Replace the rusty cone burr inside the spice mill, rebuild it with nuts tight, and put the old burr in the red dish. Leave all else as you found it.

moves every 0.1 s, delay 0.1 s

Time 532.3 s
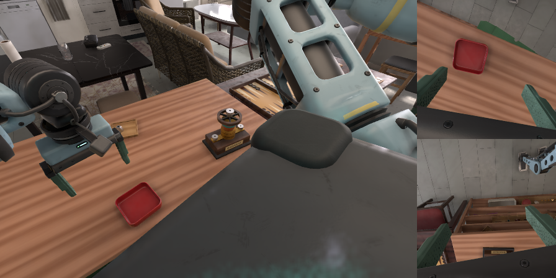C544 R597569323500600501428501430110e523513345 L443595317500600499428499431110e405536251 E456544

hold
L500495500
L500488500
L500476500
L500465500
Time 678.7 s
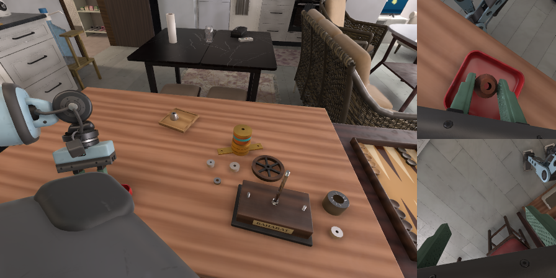C542 R585566126500600500423500564110e619523194 L434611318510586451402501481032e369549298 E540542

L497505501
hold
hold
Re501506499 L500505500e500507500
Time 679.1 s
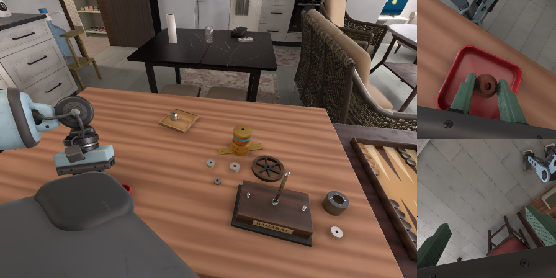C542 R585566126500600500423500564110e619523194 L433613318508587451401500484032e369549298 E540542

L500511500
L500517500
L500521500
L499520500
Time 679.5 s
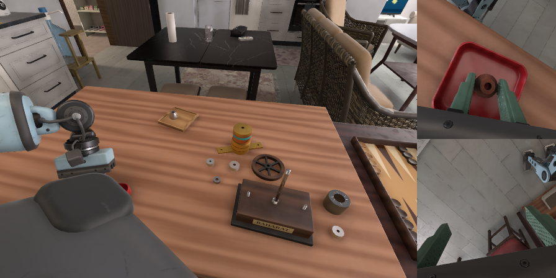C542 R584564125500600500423500564110e619523193 L432617318508587451401500484032e369549299 E540542

L500512500
L500505500
hold
hold
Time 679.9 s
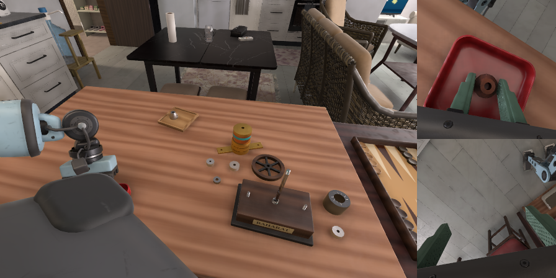C542 R584564125500600500423500564110e619523193 L432622317508587451401500484032e370548300 E540542

L500500500
L500502500
L500504500
L500504500
L500504500
L500500500
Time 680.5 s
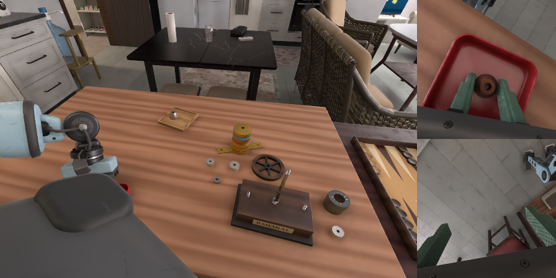C542 R584564126500600500423500564110e619523193 L432623318508587451401500484032e370548301 E540542

hold
hold
hold
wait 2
L500500500500500500514
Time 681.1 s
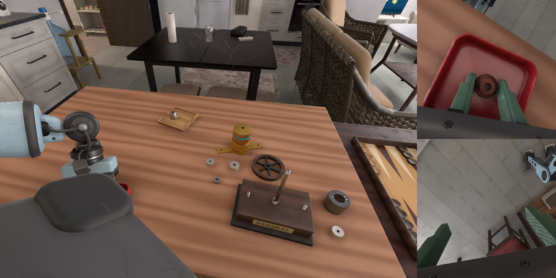C542 R584564126500600500423500564110e619523193 L432623317508587451401500484032e370548301 E540542

hold
hold
hold
L500496500
